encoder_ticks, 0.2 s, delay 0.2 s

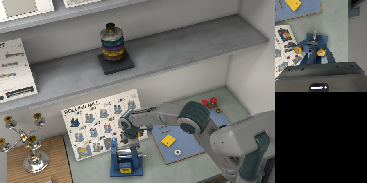R joints -50 31 -12 97 7 53 131, 457 345 178, 0 -1 -100, -99 11 0, 33. Torso joints 579. Base. Camera -442 553 1417, 71 -20 -68, -33 -94 -6
1475,2405,1906,3152,2133,2647,3544,33,579,0,0,2048

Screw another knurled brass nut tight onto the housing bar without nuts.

1471,2385,1902,3145,2128,2673,3548,33,579,0,0,2048
